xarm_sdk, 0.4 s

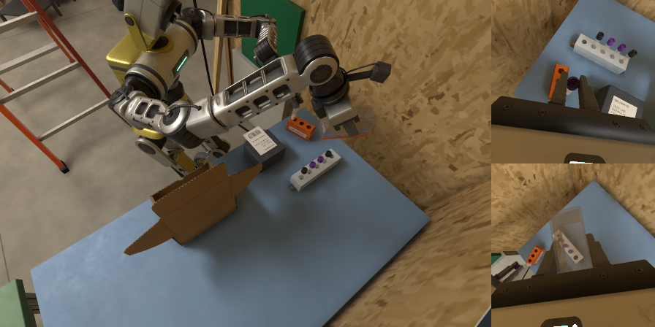R 647 -189 1233, 53 23 -82, 40 -92 0, 44. L 519 47 1027, 69 -24 -68, -34 -94 0, 19. Base. Camera 533 -597 1656, -16 48 -86, 95 30 -1
right.set_servo_cartesian([647.1, -189.4, 1232.6, -179.7, -35.3, 23.2])
right.set_gripper_position(337)
left.set_servo_cartesian([519.3, 46.7, 1027.3, -179.8, -46.9, -19.8])
left.set_gripper_position(147)
base.move(0.0, 0.0, 0.0)

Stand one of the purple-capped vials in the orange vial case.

right.set_servo_cartesian([647.0, -189.5, 1232.6, -179.7, -35.3, 23.2])
right.set_gripper_position(260)
left.set_servo_cartesian([527.5, 71.5, 1004.4, -179.7, -46.9, -19.9])
left.set_gripper_position(0)
